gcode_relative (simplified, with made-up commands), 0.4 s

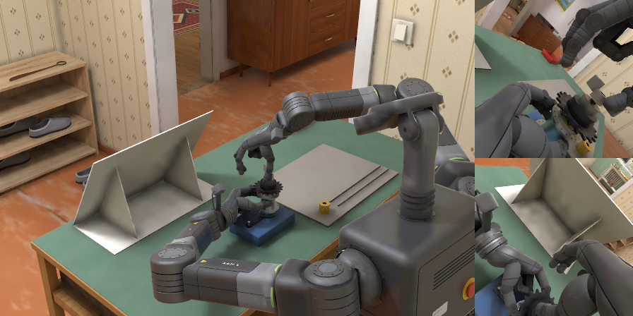R 549 -49 179, 0 0 -100, 89 45 0, 55, tips 16 14 124, 24 84 126, 6 84 125, -10 40 66, -21 39 60. L 535 -75 87, -42 -90 -15, -91 42 0, 34, tips 15 -23 124, 24 -72 126, 6 -72 125, -10 -43 56, -22 -42 51. Base. Camera -465 872 991, 67 -56 -49, -65 -76 0

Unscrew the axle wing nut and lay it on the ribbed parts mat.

T1 G91 G1 X7.9 Y-29.3 Z0.1 A0.0 B-0.1 C1.7 S61.3
T1 M100 (thumb) 0.5 -4.2 0.5
T2 G91 G1 X0.0 Y0.0 Z0.0 A0.0 B0.0 C0.0 S18.9
